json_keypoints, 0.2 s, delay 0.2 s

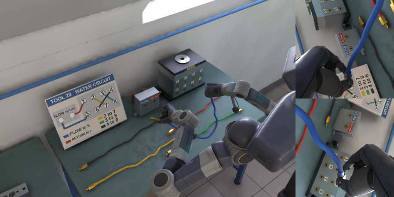R 526 -120 198, 64 -50 -58, 54 83 -13, 3, tips 17 34 124, 17 59 125, 7 45 63, -10 43 56, -22 42 51. L 520 235 198, 62 52 -58, -57 81 13, 2, tips 17 -36 124, 16 -60 125, 7 -45 62, -10 -43 56, -22 -42 50. Base. Camera -260 851 1220, 61 -43 -67, -58 -82 0
{"right": {"points": [449.0, -59.1, 267.1, 520.2, -129.1, 199.4, 532.4, -110.2, 196.6], "thumb": [17.1, 34.4, 123.8], "index": [16.6, 59.4, 125.4], "middle": [6.6, 44.9, 62.6], "ring": [-10.4, 43.4, 55.6], "little": [-22.0, 41.8, 51.0]}, "left": {"points": [444.7, 172.4, 267.4, 513.3, 244.3, 199.4, 525.8, 226.5, 196.6], "thumb": [17.2, -35.8, 124.0], "index": [15.9, -60.4, 125.4], "middle": [6.7, -45.0, 62.4], "ring": [-10.1, -42.8, 55.8], "little": [-22.0, -42.0, 50.5]}, "base": [0.0, 0.0, 0.000]}

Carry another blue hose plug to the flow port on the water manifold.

{"right": {"points": [469.9, -65.4, 279.8, 557.9, -111.0, 211.4, 563.6, -92.0, 209.0], "thumb": [19.1, 66.0, 108.5], "index": [21.6, 27.4, 108.3], "ring": [-10.1, 42.9, 55.5], "little": [-21.5, 41.6, 51.0]}, "left": {"points": [467.2, 160.3, 279.5, 554.6, 207.5, 211.4, 560.6, 188.5, 208.9], "thumb": [22.4, -68.9, 107.3], "index": [21.8, -28.4, 109.4], "middle": [6.7, -44.8, 63.1], "ring": [-10.2, -43.0, 55.7], "little": [-21.3, -41.1, 51.1]}}
